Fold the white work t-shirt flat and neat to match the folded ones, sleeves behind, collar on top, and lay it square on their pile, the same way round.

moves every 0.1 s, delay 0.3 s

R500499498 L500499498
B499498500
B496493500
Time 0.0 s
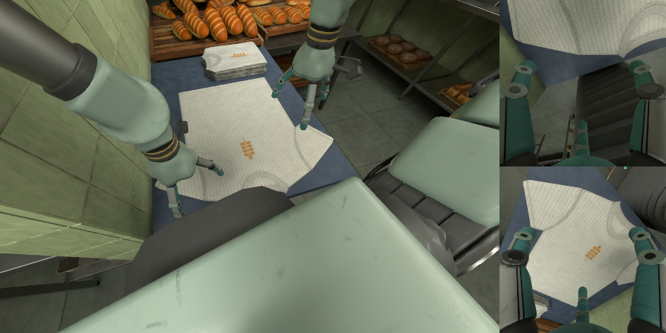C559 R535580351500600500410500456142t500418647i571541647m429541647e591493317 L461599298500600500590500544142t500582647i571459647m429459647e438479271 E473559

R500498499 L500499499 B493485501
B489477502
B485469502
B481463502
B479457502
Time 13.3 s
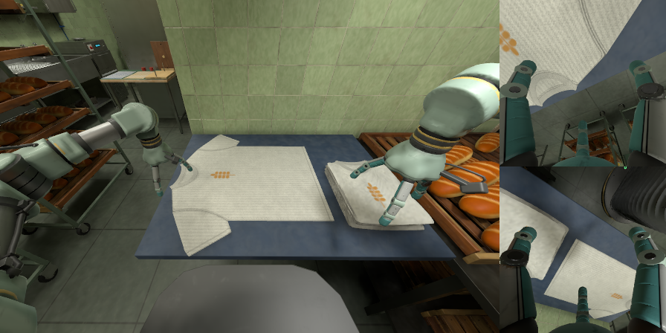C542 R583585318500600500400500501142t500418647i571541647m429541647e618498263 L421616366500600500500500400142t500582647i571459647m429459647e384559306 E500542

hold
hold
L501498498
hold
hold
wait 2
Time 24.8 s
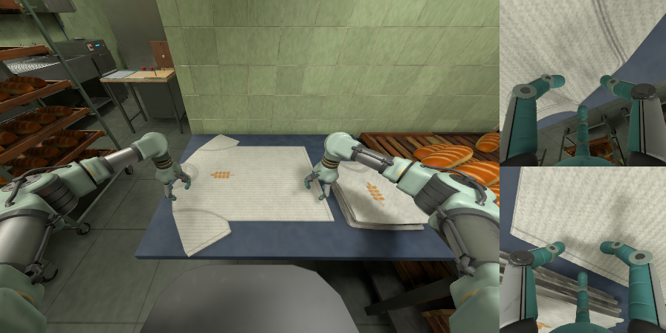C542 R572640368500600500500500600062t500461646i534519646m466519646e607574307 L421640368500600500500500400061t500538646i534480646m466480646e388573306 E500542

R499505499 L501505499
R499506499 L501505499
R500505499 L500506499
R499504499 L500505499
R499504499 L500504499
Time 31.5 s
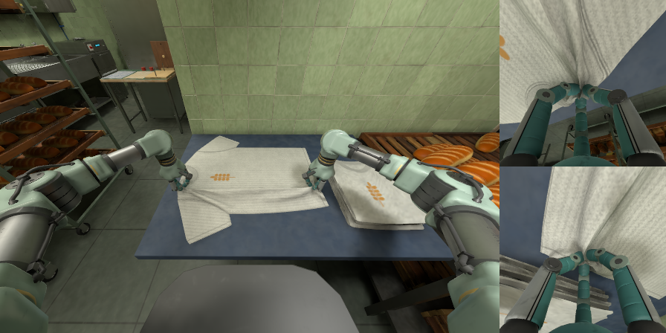C542 R569636372500600506500494600004t500496647i511507647m490508647e606572308 L425636372500600506500506400004t500508646i510493645m493492646e389571308 E500542

R500480505504500500500 L501480505503500500500
R500481505503500500500 L500481505503500500500
R500481505503500500500 L501481505503500500500
R500481505503500500500 L500482505503500500500
R499483504503500500500 L500483504503500500500
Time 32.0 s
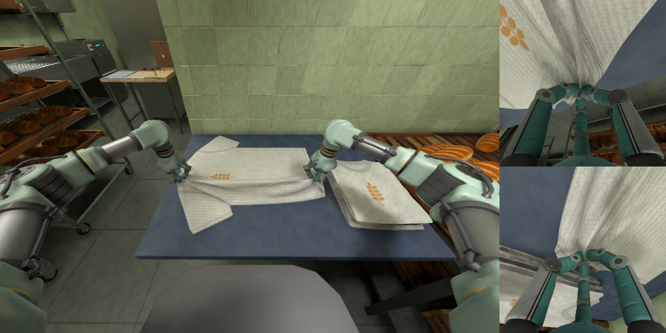C542 R568627375500599512500488599004t500496647i511507647m490508647e607568308 L425627376500599512500512401004t500508646i510493645m494492646e388567308 E500542

R500484504 L500484504
R500487503502500500500 L501486503502500500500
R500489503502500500500 L501488503502500500500
R500492501 L500492501
hold
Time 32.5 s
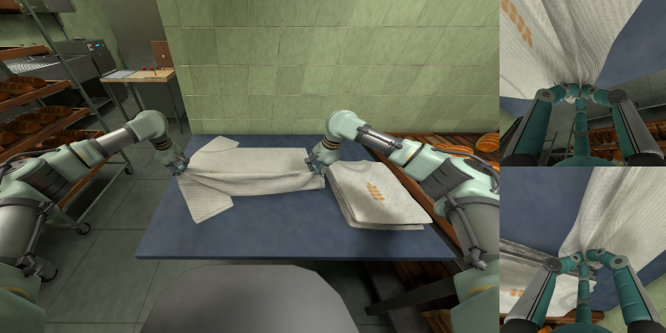C542 R568620378500599516500484599004t500496647i511507647m490508647e607564309 L425620378500599516500516401004t500508646i510493646m494492646e389564309 E500542

hold
hold
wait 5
R500495497 L500494497501500500500
R500491495501500500500 L500491495
R500488494502500500500 L500488494502500500500
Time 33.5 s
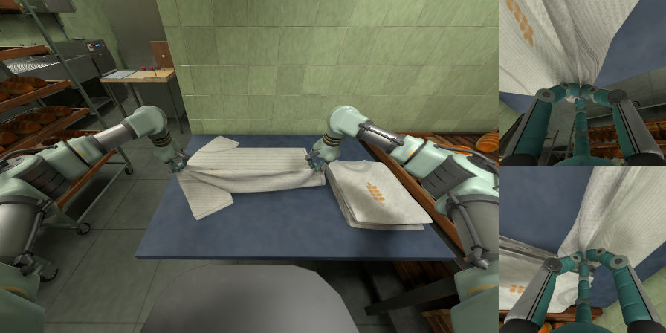C542 R568618379500599517500483599004t500496647i511507647m490508647e607564309 L426618379500599517500517401004t500508646i510493646m494492646e388563309 E500542

R500487493 L500487493
R500487493502500500500 L500486493502500500500
R500486493 L500486492
R500485492502500500500 L500486492502500500500
R500484491 L500485492
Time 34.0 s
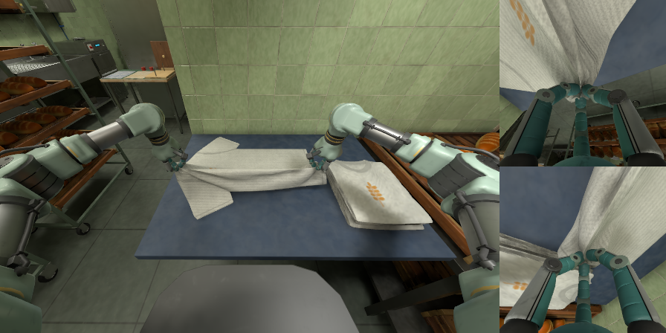C542 R568613377500598519500481598004t500496647i511507647m490508647e609561308 L426613377500598519500519402004t500508646i510493646m494492646e386561307 E500542

R500484491502500500500 L501483492502500500500
R501483491 L500482491502500500500
R501483491502500500500 L500482490502500500500
R500482491502499500500 L500482490502500500500
R500481491502500500500 L500482491502501500500
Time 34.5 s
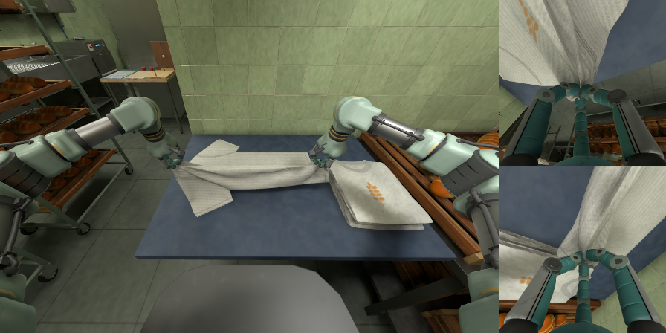C542 R568607374500598522501478598004t500496647i511507647m490508647e612558305 L426607374500598522500522402004t500508646i510493646m494492646e383557305 E500542

R500481490502500500500 L500482490502500500500
R500481490502500500500 L500481490502500500500
R500480489503500500500 L500480489502500500500
R500479489503500500500 L500479489503500500500
R501479489503500500500 L500479489503500500500
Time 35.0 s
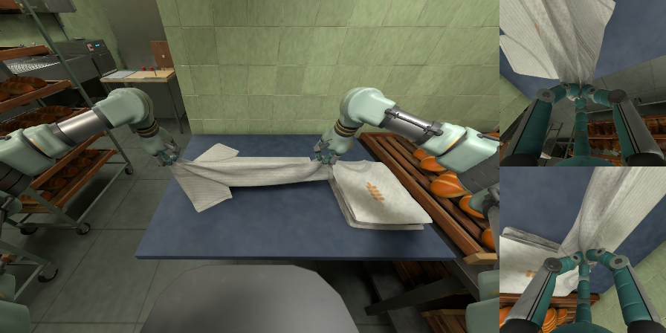C542 R568599370500597525500475597004t500496647i511507647m490508647e615553303 L426599370500597525500525403004t500508646i510493646m494492646e380553302 E500542

R500479489502500500500 L500479489
R500479489502500500500 L500479489502500500500
R500478489502500500500 L500478489503500500500
R500478489503500500500 L500478489503500500500
R500477489503500500500 L500477489503500500500
